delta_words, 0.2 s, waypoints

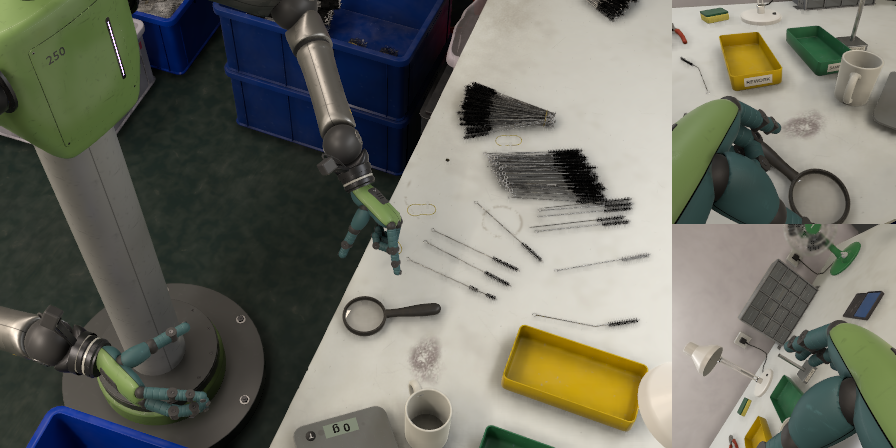R -257 1192 655, 96 0 29, 29 8 -95, 96, tips 15 -12 123, 21 106 124, 4 106 125, -13 107 122, -28 104 102. L 13 1411 985, -21 77 -60, -90 9 43, 68, tips 15 10 124, 16 -102 125, 6 -43 74, -10 -40 66, -22 -39 60. Camera 2227, -3 80 60, 100 4 0

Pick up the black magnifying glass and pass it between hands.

R right 0 L left 10 down 36 near 25 tipaway 6 cw 2 open 1t500500500i500498500m500500500r500500500l500500500
